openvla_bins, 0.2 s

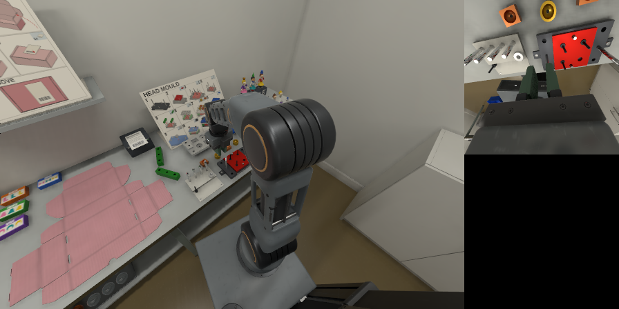R -50 -20 654, 0 65 76, 76 -49 42, 17. Base. Head -27 49. Camera 611, 0 -65 -76

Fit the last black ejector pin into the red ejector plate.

104 149 113 128 128 128 47 128 128 128 128 128
